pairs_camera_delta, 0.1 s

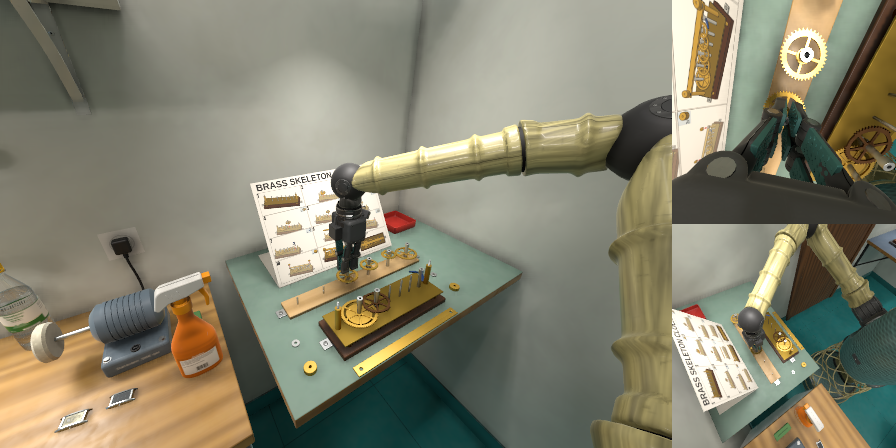R 31 108 713, 0 89 46, 53 39 -75, 7. Base. Camera 1350, 0 -89 -46

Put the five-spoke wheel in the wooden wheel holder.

position x=+0 y=+0 z=+0 grip=+18 | base forward=+0 left=+0 turn_left=+0.0
